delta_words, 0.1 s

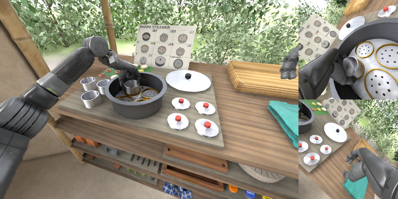R 347 139 242, 0 100 -1, 6 1 100, 33, tips 15 23 124, 23 71 125, 7 71 125, -10 40 66, -21 39 59. L -93 306 497, 4 100 2, -80 5 -60, 47, tips 16 -5 124, 15 -91 125, 6 -45 63, -10 -42 56, -22 -41 51. Base. Camera 382, -1 63 78, 100 1 0

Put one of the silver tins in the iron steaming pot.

R right 0 open 1t500499500i500500500m500500500r500500500l499500500 L down 1 tipaway 0 open 1t500501500i500498500m500500500r500500500l501501501 B500500500
